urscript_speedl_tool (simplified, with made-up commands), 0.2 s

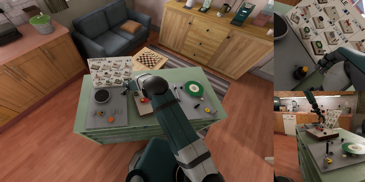R -89 847 542, -1 100 -1, -41 0 91, 45, tips 15 16 124, 24 76 125, 6 76 125. Base. Head 32 58. Camera 942, 0 85 53, 100 0 0

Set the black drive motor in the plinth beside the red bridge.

speedl(in_tool([0.086, 0.072, 0.041, 0.00, -0.04, -0.19]), a=5)
rq_move(135)
set_thumb([-0.002, -0.003, 0.005])
set_index([0.000, 0.000, 0.000])
set_middle([0.000, 0.008, 0.000])
set_base([0.000, 0.000, 0.00])
set_head([0.00, 0.00])
